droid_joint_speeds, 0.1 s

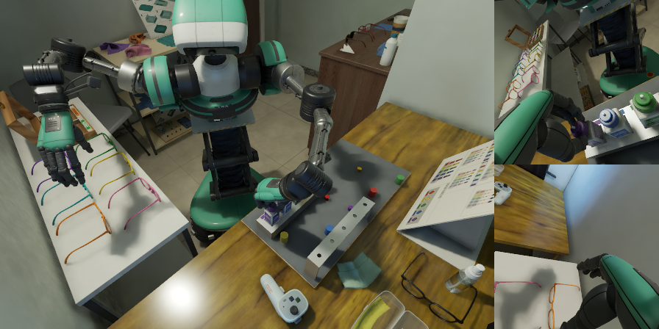R joints 56 119 -20 119 110 -63 18, 443 -398 277, 0 0 -100, 100 0 0, 96, tips 15 -12 123, 21 106 124, 4 106 125, -13 107 122, -28 104 102. L joints 107 14 -86 45 124 -104 -104, 586 66 120, 1 -1 -100, 77 63 0, 19, tips 15 -30 124, 24 -64 125, 7 -65 125, -10 -43 56, -22 -42 51. Torso joints 135. Base. Camera 987 -66 706, -70 12 -70, 22 97 -5

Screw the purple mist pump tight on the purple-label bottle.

[-0.01, 0.00, 0.01, 0.00, 0.00, 0.00, 0.00, 0.00, 0.000, 0.000, 0.000, 0.000, 0.000, 0.000, 0.000, 0.000, 0.000, 0.000, 0.000, 0.000, 0.000, 0.000, 0.000, 0.00, 0.00, 0.00, 0.00, 0.00, 0.00, 0.00, 0.95, -0.006, 0.090, 0.037, 0.005, -0.036, 0.015, 0.005, -0.041, 0.018, 0.000, 0.000, 0.000, 0.000, 0.000, 0.000, 0.000, 0.000, 0.000, 0.00]
